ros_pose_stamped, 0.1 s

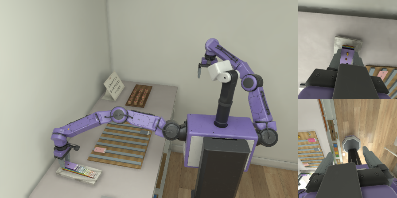R 489 29 1268, 0 0 -100, 0 -100 0, 94. L -9 846 913, 1 3 -100, 97 -23 0, 39. Base. Camera -972 280 1998, 84 7 -54, 9 -100 1
right_pose: {position: {x: 0.4888, y: 0.0293, z: 1.2685}, orientation: {x: -1.000, y: 0.000, z: 0.000, w: 0.000}}
right_gripper: {position: 0.0940}
left_pose: {position: {x: -0.0094, y: 0.8460, z: 0.9125}, orientation: {x: -0.783, y: -0.622, z: -0.013, w: 0.010}}
left_gripper: {position: 0.0390}
base: {forward: 0.0000, left: 0.0000, turn_left: 0.000}

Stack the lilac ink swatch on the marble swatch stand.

right_pose: {position: {x: 0.4887, y: 0.0294, z: 1.2685}, orientation: {x: -1.000, y: 0.000, z: 0.000, w: 0.000}}
left_pose: {position: {x: -0.0093, y: 0.8467, z: 0.9071}, orientation: {x: -0.783, y: -0.622, z: 0.000, w: -0.002}}
left_gripper: {position: 0.0331}
